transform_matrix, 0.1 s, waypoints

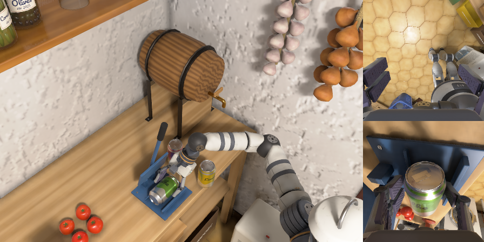R 436 -462 46, 47 19 -86, -69 69 -23, 75. L 344 220 288, 0 0 -100, 0 -100 0, 120. Camera 462 246 1137, -7 -69 -72, -100 8 2
right matrix: -0.552 -0.686 0.475 0.436 -0.698 0.691 0.187 -0.462 -0.456 -0.228 -0.860 0.046; gripper: 0.075
left matrix: 1.000 0.001 0.000 0.344 0.001 -1.000 0.000 0.220 0.000 0.000 -1.000 0.288; gripper: 0.120

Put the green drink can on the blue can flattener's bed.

right matrix: -0.552 -0.687 0.473 0.431 -0.698 0.691 0.188 -0.457 -0.456 -0.227 -0.861 0.068
left matrix: 1.000 0.001 0.001 0.344 0.001 -1.000 0.000 0.220 0.001 0.000 -1.000 0.288
